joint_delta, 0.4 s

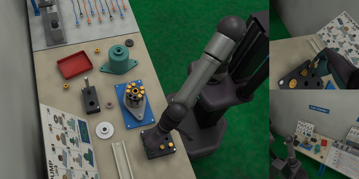R joints -36 20 0 108 -18 17 24, 473 302 920, 0 0 -100, 89 46 0, 6, tips 15 32 125, 15 63 125, 6 44 74, -10 40 66, -21 39 59. Torso joints 595. Base. Camera 686 576 2022, -17 -46 -87, -96 28 4

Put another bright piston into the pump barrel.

R501499501499501502499494t501511496i501490497m500500497r500500497l501500497 B500500500
